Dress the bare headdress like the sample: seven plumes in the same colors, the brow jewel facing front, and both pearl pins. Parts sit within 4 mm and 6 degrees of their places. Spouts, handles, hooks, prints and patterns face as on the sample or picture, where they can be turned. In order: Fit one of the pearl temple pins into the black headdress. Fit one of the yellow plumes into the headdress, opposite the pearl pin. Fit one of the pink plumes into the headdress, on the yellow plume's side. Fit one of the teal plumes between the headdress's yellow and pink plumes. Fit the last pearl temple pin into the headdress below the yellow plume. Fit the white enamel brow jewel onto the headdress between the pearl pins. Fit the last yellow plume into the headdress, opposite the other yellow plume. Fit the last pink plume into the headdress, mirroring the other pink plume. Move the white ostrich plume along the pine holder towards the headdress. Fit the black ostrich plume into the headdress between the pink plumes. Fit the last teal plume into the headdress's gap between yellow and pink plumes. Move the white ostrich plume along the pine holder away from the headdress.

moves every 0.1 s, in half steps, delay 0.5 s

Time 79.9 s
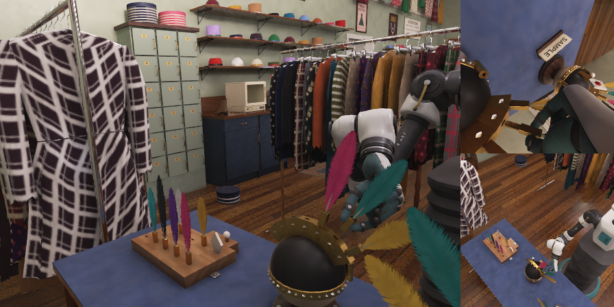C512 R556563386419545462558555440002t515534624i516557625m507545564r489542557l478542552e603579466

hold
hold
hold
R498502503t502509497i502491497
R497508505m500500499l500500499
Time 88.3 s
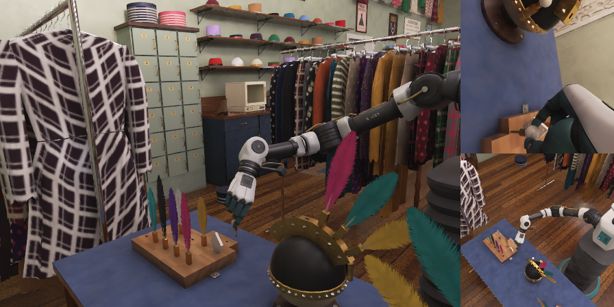C512 R504595465460592504496503400007t515531625i515562626m507544565r490540558l479540553e589547524

R585458436
R587458437
R590460436
R590462436
R588466435497500501500
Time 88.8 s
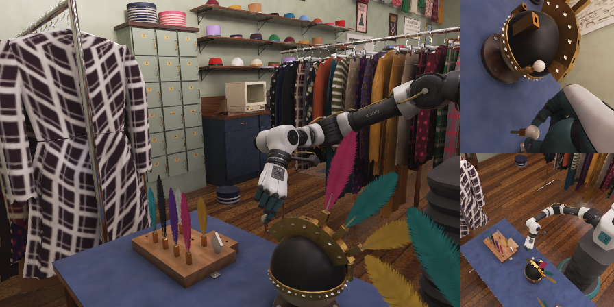C512 R525585447462592507497507400007t515531625i515562626m507545564r490542557l478541552e589543528

R583472432496500502500
R569480429495500504500
R551486423494500503500
R528494419494502503500
R508500419495504504500
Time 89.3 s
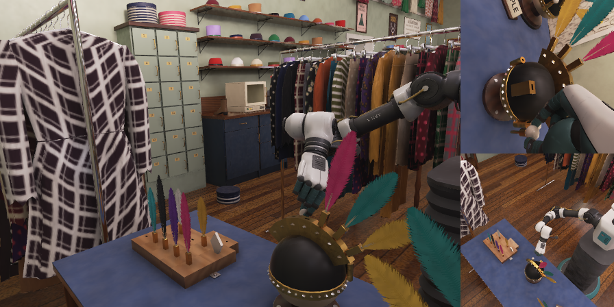C512 R550574429463593507498507400007t515531625i515562626m507545564r490543557l478541552e588555516

R496508426495502504500
R492514438
R494518462498500503500
R499518481
R503512495
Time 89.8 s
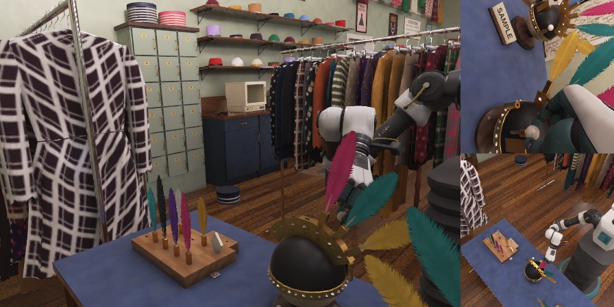C512 R562571409460592503496502400007t515531625i515562626m507545564r490543557l478541552e596574488

hold
hold
hold
R502500497
R500502496502500501500
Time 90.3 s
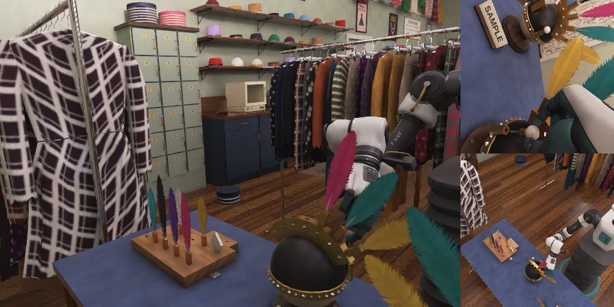C512 R561576398458591502495500400007t515531625i515562626m507545564r490543557l478541552e602579477

R502504497
R504502498
R503504499
R503504499
R503504499
R504506500
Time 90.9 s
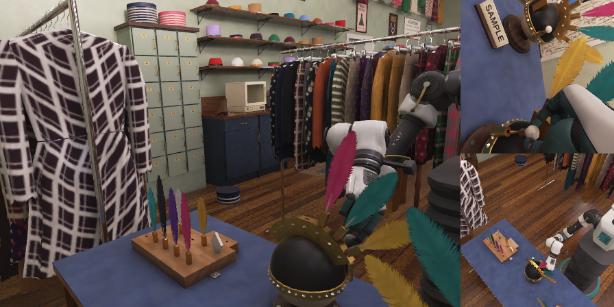C512 R560577397458591502495500400007t515531625i515562626m507545564r490543557l478541552e603580476

R502506501
R502506501
hold
hold
R500500500
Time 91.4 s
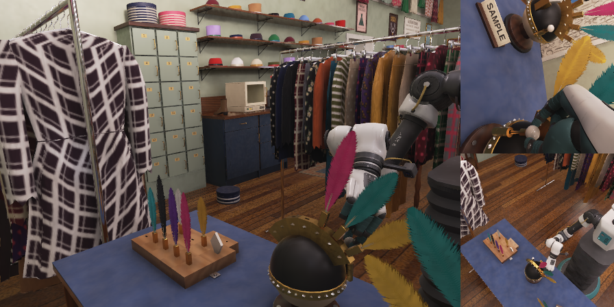C512 R560578397458591502496500400007t515531624i515562626m507545564r490543557l478541552e604580477

R500496500
R500494500
R503492499
R503492499
hold
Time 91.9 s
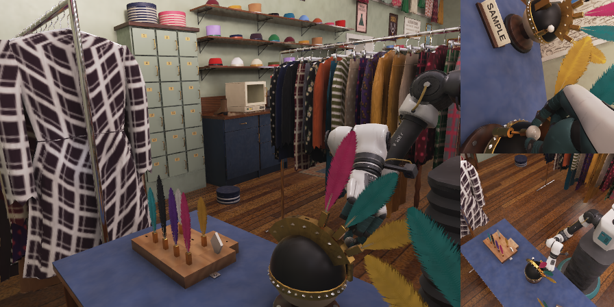C512 R561578397457590502496500400007t514531624i515562626m507545564r490543557l478541552e604580477

hold
hold
R506496501499500502500
hold
R505498503497500501500
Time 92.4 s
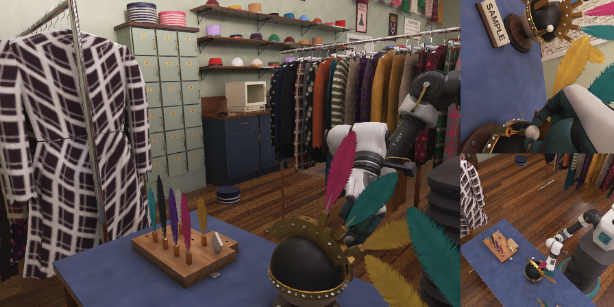C512 R560577397458591502495501400008t515531624i515562626m507545564r490543557l478541552e603580476

R503500502
R504504500
R503506499
R503504499
R503500499
hold
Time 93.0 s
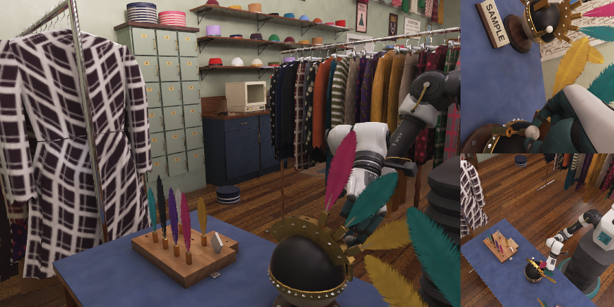C512 R561577398457590501495499400008t515531624i515562626m507545564r490543557l478541552e604580477

hold
R503504499t501511497i502487496
R503510499t501512497m500500499r500500499l500500499
R503514499t502512497
R502516501
R502518501m500500499r500501499
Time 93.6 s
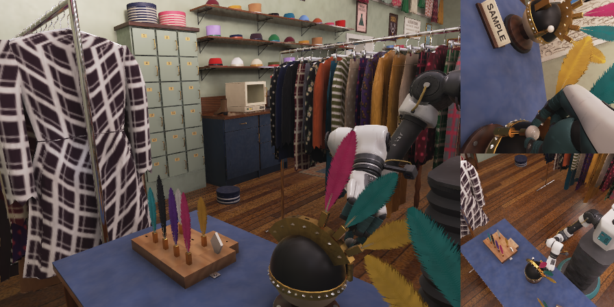C512 R561579398457590501495499400008t515531624i515562626m507545564r490543557l478541552e604581478

R500518500l500501499
R501514498
R501510498
R502508501
R502506501
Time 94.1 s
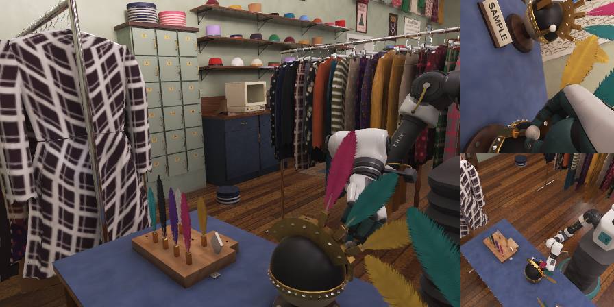C512 R561582398457590501496499400007t515531624i515561626m507545564r490542556l478541551e606582479

hold
hold
R503500499t501506499i501493498
R503498499t501500500i500499500
Rt500498500i500502500
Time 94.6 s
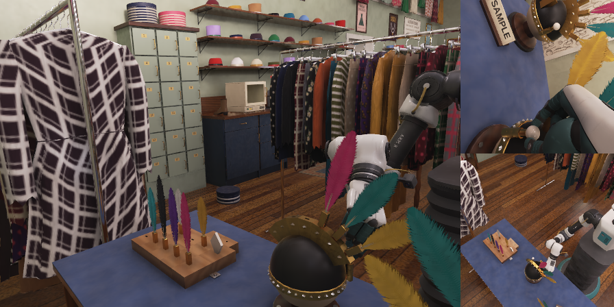C512 R561584397457590501496499400007t515531624i515561626m507545563r490543556l478542551e607582480

R504496500t500496500i499504500
R509484501t500493499i499509499m500500502r500499502l500499501
R513470501499500502500t501495500i500507499m500497504r500496504l501497503
R510462506499502502500t500498500i500504500m500499507r500499505l501498506
R503462515500506500500t500501500i501500500m500500506r500499503l501499504
R485460533500512500500t500501500i500499500m500501506r500501505l500500502
R467460553500516500500m499500505l500500502
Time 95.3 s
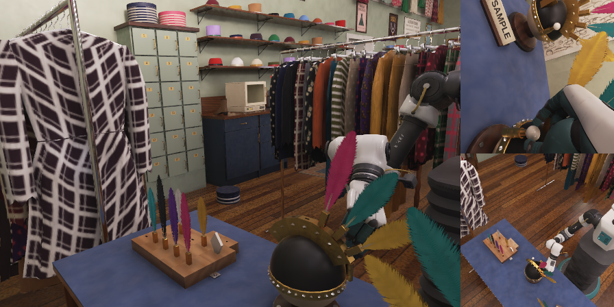C512 R561584398457590501495499400011t514528625i515564626m507545563r490543556l478542551e607582480

R450468570503520499500m499500502
R438478580503522499500i500499500m500500502r500500502
R433494579502524497500l501500502
R431504580502524497500r500499501
R428510576504526498500r500499501
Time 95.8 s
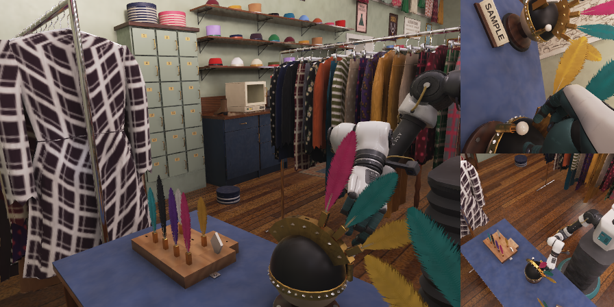C512 R560575403457590503490499401017t515524624i515570625m507543572r490541562l478540556e599577485

R422516575503526499500
R418524566501526498500
R416530558500526500500l500499501
R414538552500526500500
R413542547500526500500
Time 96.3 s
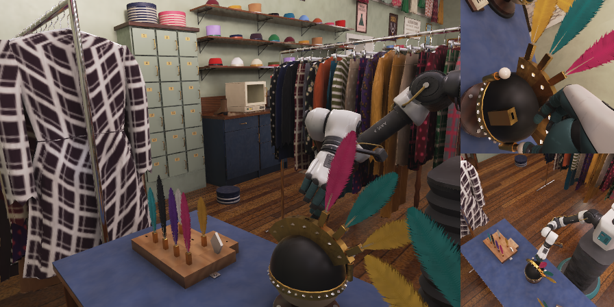C512 R545573422461591512472501404017t515524624i515569625m507543574r490541565l479540559e589563505

R413544542498524499500
R410546540497524501500
R413546540497524501500
R418544538497524501500
R429538535499520502500
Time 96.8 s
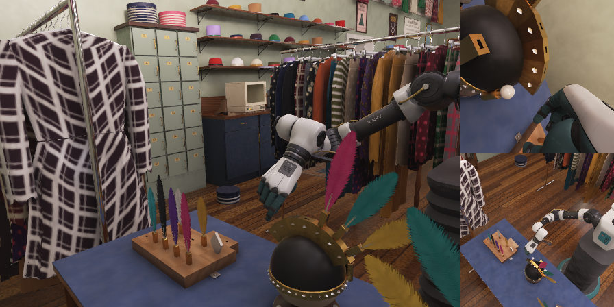C512 R523580439466592522450502414017t515524624i515569625m507543574r490540566l479539560e587553516

R441534531499516502500
R461530524499510502500
R477528517499506502500
R487528511
R492528509
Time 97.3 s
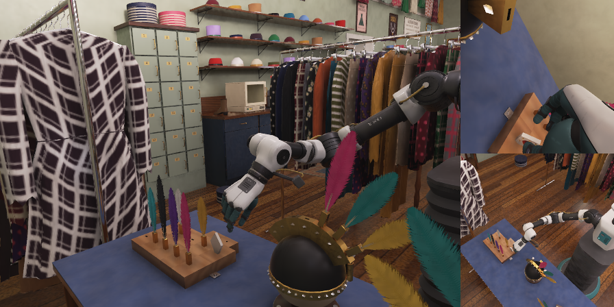C512 R500593451473593527432501427017t515524624i515569625m507543574r490540566l478539560e586556510

R495526509
R498522508
R499510502
hold
R503496499
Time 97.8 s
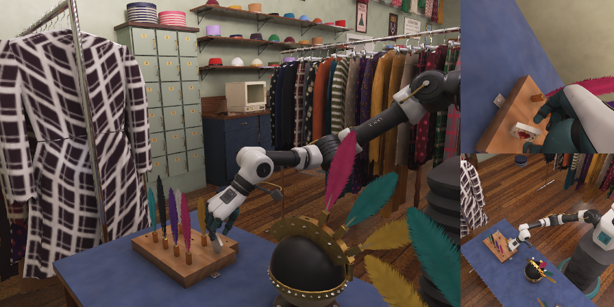C512 R490602457476593528426501433017t515524624i515569625m507543574r490540566l478539560e584557504

hold
hold
R502496501t500505500i500495500
R501494503
R501494503t500505500i500494500
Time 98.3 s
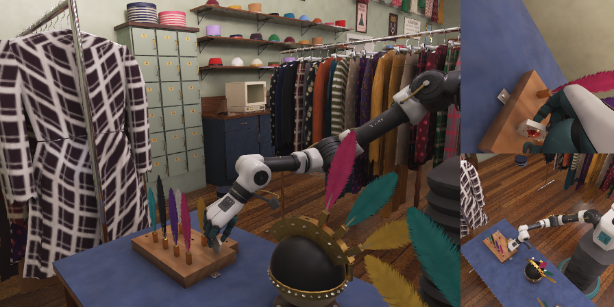C512 R488607458475593528426500433017t515524624i515569625m507543574r490540566l478539560e584558503

Rt500505500i500494500
Rt500504500i500494500
Rt500504500i501494500
Rt500505500
Ri500499499
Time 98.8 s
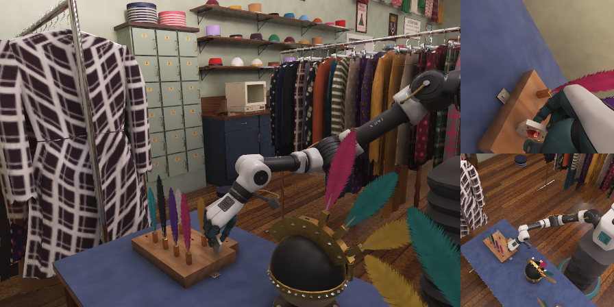C512 R488607458475593528426500433011t515528624i515565626m507543574r490540566l478539560e584558503

Rt500501500i500496499
Rt500505498i501492498m500500499r500500499l500501499
Rt501507497i502489497m500500497r500500497l501500497
R502494501m500500497
R502482501t501508498m500500497r500500497l501501497
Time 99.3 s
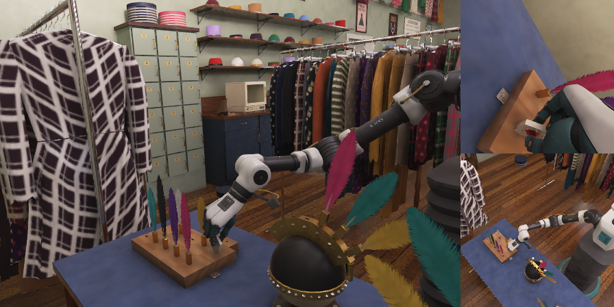C512 R488607458475593528426500433002t515534625i516559626m507543574r490540566l478539560e584558503

R503468499t500506499i501494499m500500497r500500497l501500497
R503458499t500505499m500500497l500501498
R505456499r500501498
R514454492t500506498
R525450484500498500500
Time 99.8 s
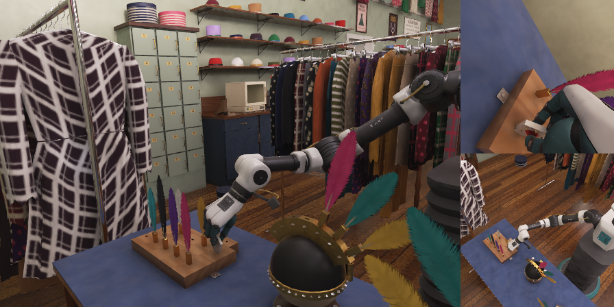C512 R488607459475593528426500433002t516534624i516557626m507543571r490540563l479539557e584558503

R537436484502496501500
R544424484502496501500
R546418485502494501500
R545418482503494499500
R537428484503492499500
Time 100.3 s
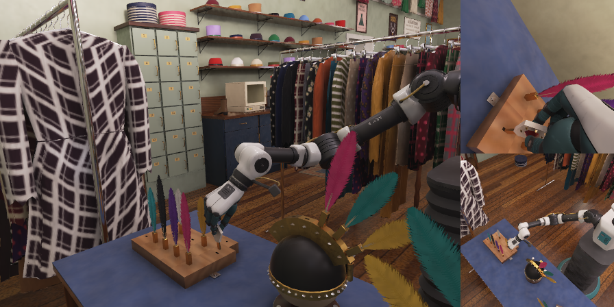C512 R489597458475593528426500433002t515534624i516558626m507543568r490541560l479540555e583555506

R527438485503492499500t501507498i501493497m500501499
R518454489502492497500t501506499r500501499l500500499
R512466491501494498500i500495498
R507480495
Rm500500501r500500501l500500501
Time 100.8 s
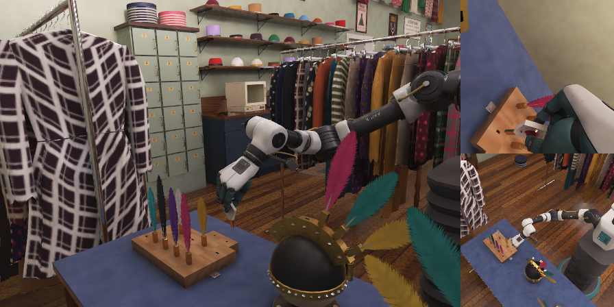C512 R500578453473592528429501429002t515534624i516558626m507543568r490541560l479540555e583550512

hold
hold
B500503499
B499511496
B498523491
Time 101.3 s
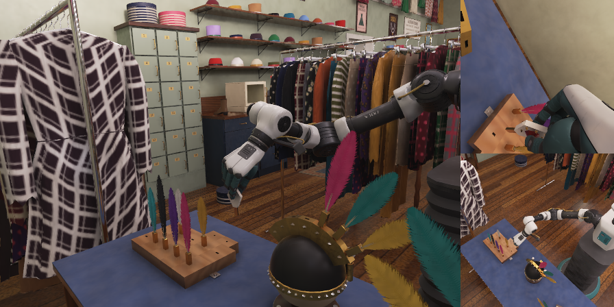C512 R503569451472592528433502426002t515534625i516558626m507544567r490542559l478540554e581547513

B497535487
B497547483
B496555481
B496561478
B496563476
B496563476
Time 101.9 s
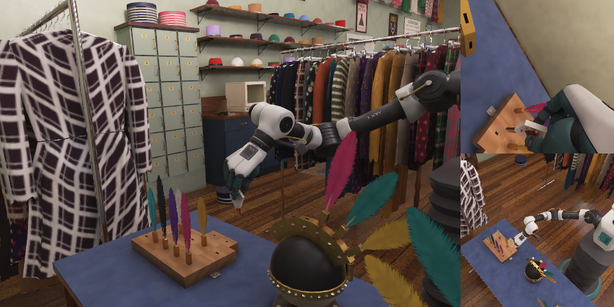C512 R507570451473592528432502427002t515534625i516558626m507544568r490542561l478540555e589547509

B496562477
B496558479
B497551481
B497542484
B498531488
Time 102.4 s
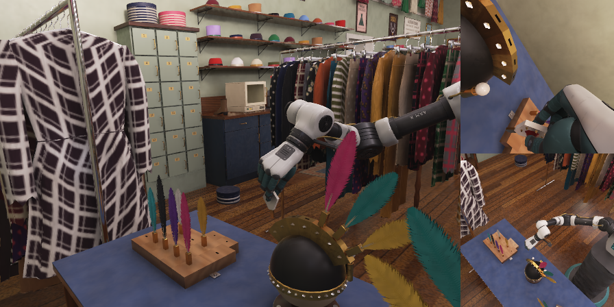C512 R529569442474592530427502432002t515534625i516558626m507544568r490542561l478540555e611547497

B498520493
hold
hold
hold
hold
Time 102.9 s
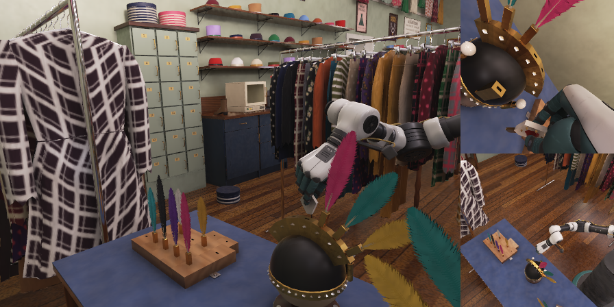C512 R550569433477592532422502438002t515534625i516558626m507544568r490542561l478540555e636546481

hold
hold
hold
hold
hold
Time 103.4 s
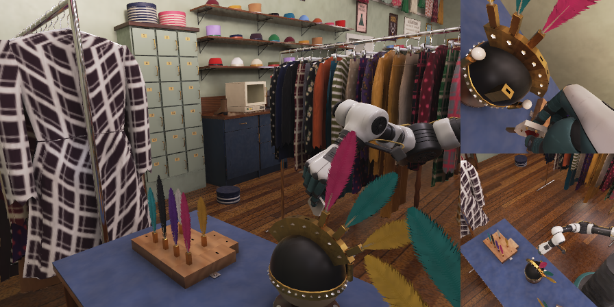C512 R552570433478592532421502439002t515534625i516558626m507544568r490542561l478540555e640546478

hold
hold
R504484489500498500500
R504470477500496500500
R504458465497494501500
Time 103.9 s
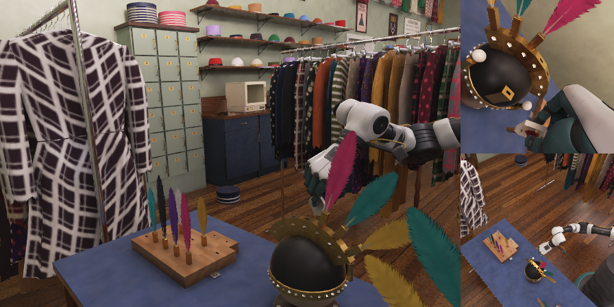C512 R553569431477592533421502439002t515534625i516558626m507544568r490542561l478540555e640547478

R502456460497494501500
R503464455497492501500
R501476454497494501500
R501490459497496501500
R501498466497496501500
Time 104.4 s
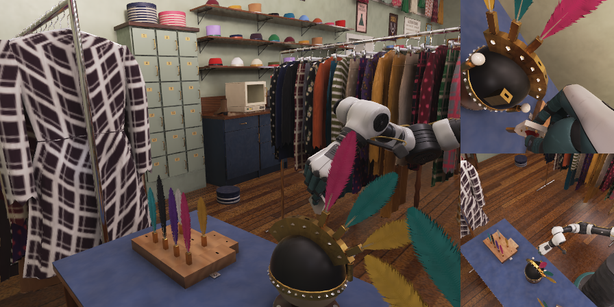C512 R553567430477592532422502438002t515534625i516558626m507544568r490542561l478540555e639547476

R502508480
R504512493
R504510498
hold
hold
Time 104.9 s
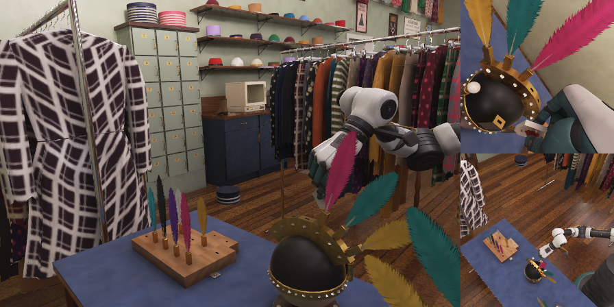C512 R552560419475593528425500434002t515534625i516558626m507544568r490542561l478540555e635549467

hold
R505498499505500503500
R506500497508502507500
R508500493508502509500
R508500493507502508500
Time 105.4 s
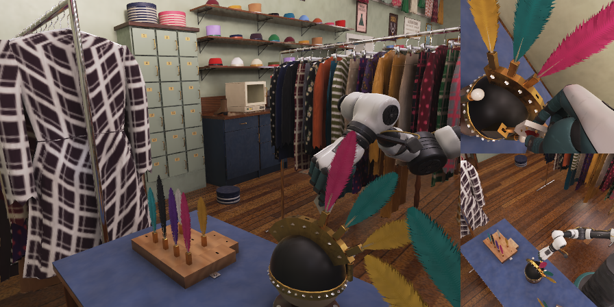C512 R552563416475593527426500433002t515534625i516558626m507544568r490542561l478540555e635551465

R506502497504502505500
R505504499
R503506499
R503506499
hold
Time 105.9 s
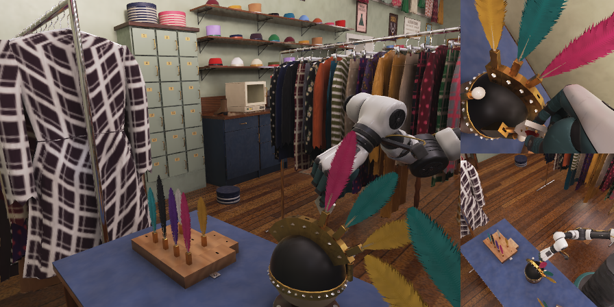C512 R553564415470590533425499434002t515534625i516558626m507544568r490542561l478540555e636553465

hold
hold
R503498499t501508497i501493498m500500499r500500499l501500499
R503500499t501509497i501492498m500500498
R503504499r500500498l500501498
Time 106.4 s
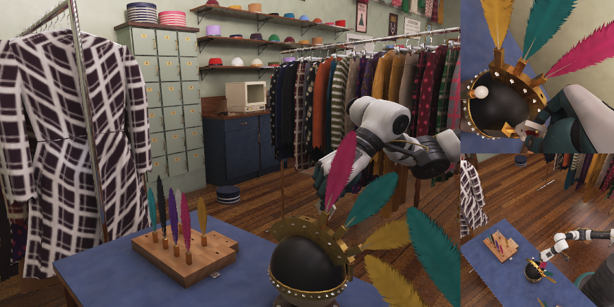C512 R553566415470589533425499434002t515534625i516558626m507544568r490542561l478540555e637554465

R503508499m500500498
R503512499502500501500t501509497i502490496m500500498r499501498l500501498
R503516499t501511497i502488496m500500498r499501498
R503518499t502513496i502487495m500500498
R502516501t502515495i502486495r500501498l500501499
R502514501t503516495i503484495m500501498
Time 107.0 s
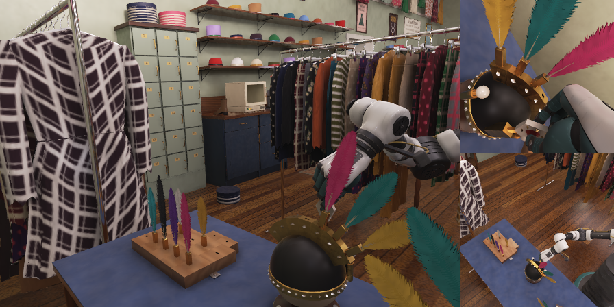C512 R553567415470589533425499434001t515535624i516558626m507544566r490542559l478541553e637554465

R502510501i503484494
R503506499
R503504499
hold
hold
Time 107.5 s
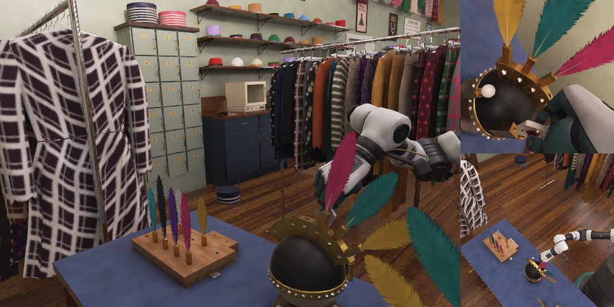C512 R553570415469589534425499434001t514535624i516557626m507545564r490543557l478542552e638556465

R503500499t502508498i501492498
R503498499t500499500i500499500
Rt500498500i500502500
R503496499t500496500i500504500
R507484495t500492500i499510499m500500502r500499502l500499501
R513468489t501492500m500497504r500500504l501498505
R515460486t501496500i499505499m500497506r500499505l500499503
R515462486t501500500m499500506r500499503l501498505
R517474487501492503500m499500506r500497504l501499504
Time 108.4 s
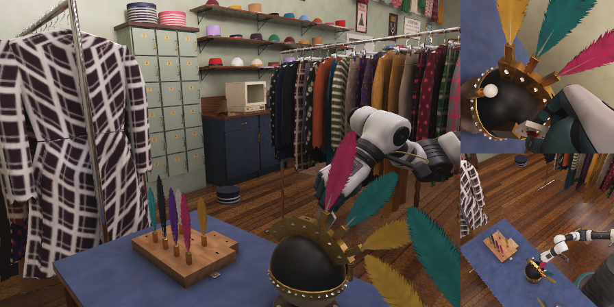C512 R553571415469589534425499434005t514532624i516559626m507545562r490543556l478542551e639556465

R521488487501484503500m500500502
R528506491500476504500m500500502r500499503
R533516491499470506500m500500502r500500502l500500501
R537524491499464506500
R536528493500462504500m500500502r500500502
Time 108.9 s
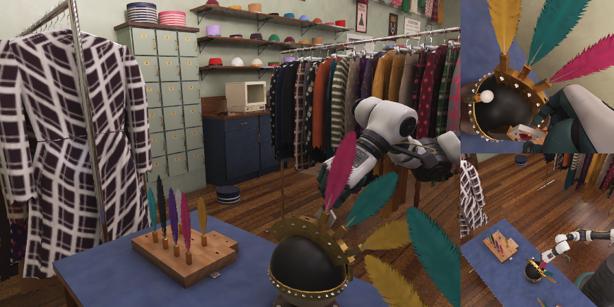C512 R556565413469589534425499434014t515526624i515567625m507543568r490542561l478540555e637555463

R535536499501462505500m500501502
R530544504500462507500
R529550510500460507500
R528554516500462507500
R528552516501464510500
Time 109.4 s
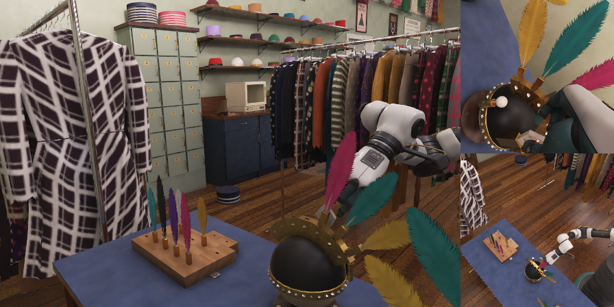C512 R563568410457587524445496417013t515527624i515567625m506543573r490540565l479539559e643554475

R529552514501466510500
R529548514501468510500
R529544514500472507500
R529538514500474507500
R530538513501476510500
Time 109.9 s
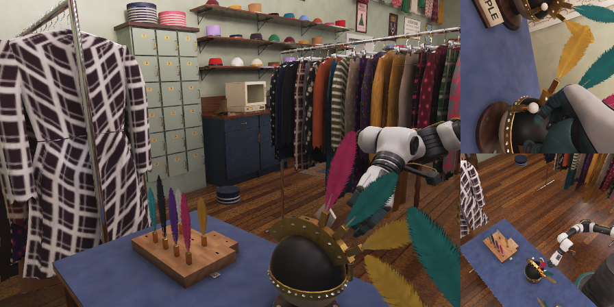C512 R569580411447584510474495404014t515527624i515567625m506544574r490540566l479539559e651550487

R530536513501478510500
R530534513501478510500
R527530513501482510500
R525526512500484507500
R520520509500486507500
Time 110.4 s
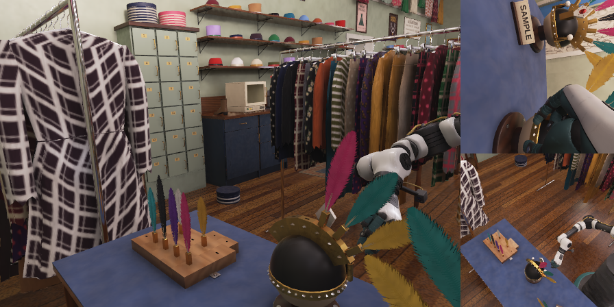C512 R576592415440580495501494400014t515527624i515567625m506544574r490540566l479539559e658548494

R517516507501488505500
R514510504500492504500
R511506502501494503500
hold
hold
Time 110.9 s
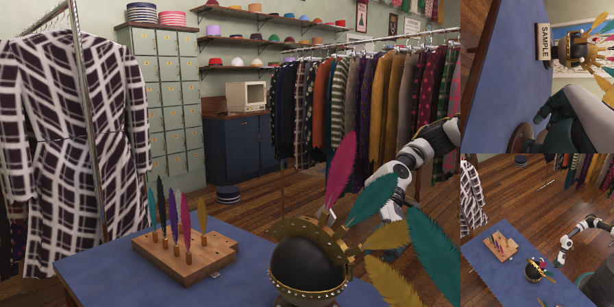C512 R583602418435574483520496402014t515527624i515567625m506544574r490540566l479539559e666549498

hold
hold
hold
R500498496
hold
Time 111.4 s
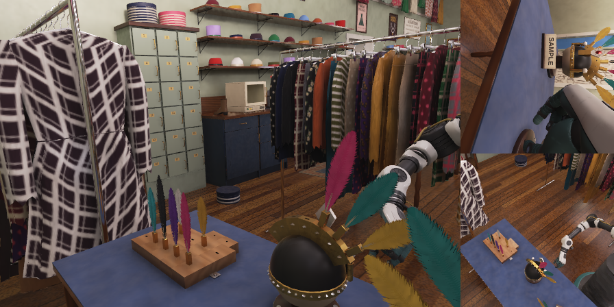C512 R585604420434572480526497403014t515527624i515567625m506544574r490540566l479539559e668549499

hold
R501498498
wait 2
B500499500
B501495501
B501490503
B502484505
B503479507
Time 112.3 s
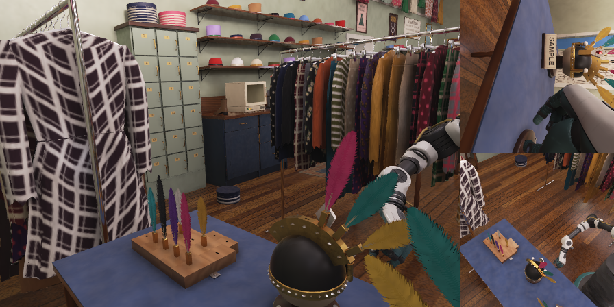C512 R585605419434572480526497403014t515527624i515567625m506544574r490540566l479539559e668550498

B504474508
R498498499 B504470509
B504465511
B505460512
B506457513
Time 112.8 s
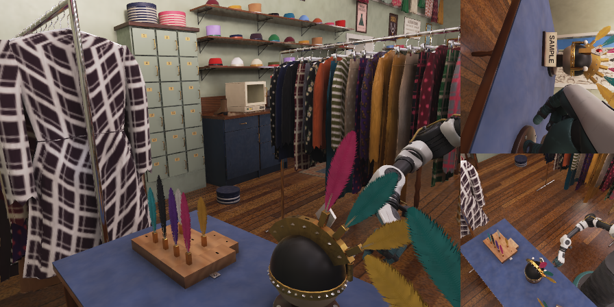C512 R582604422434572479527497404014t515527624i515567625m506544574r490540566l479539559e664550501

B506454514
B507452515
B507448516
B507447517
B508446517
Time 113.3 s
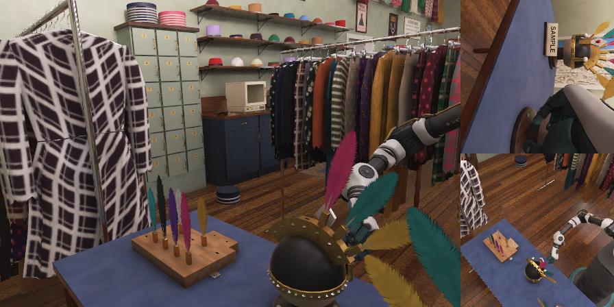C512 R569604430435572477531497405014t515527624i515567625m506544574r490540566l479539559e649550512

B508444517
B508444517
B508445517
B508445517
B507448516
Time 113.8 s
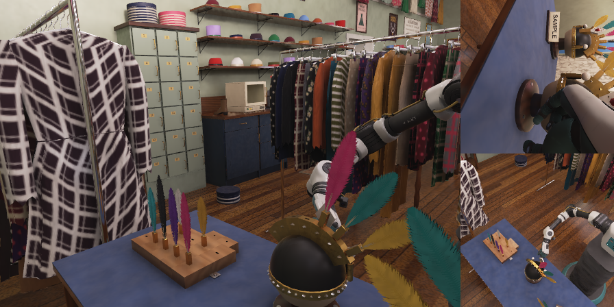C512 R549605442436572473536497407014t515527624i515567625m506544574r490540566l479539559e625550527

B507449516
B506451515
B506453514
B506457513
B506461512
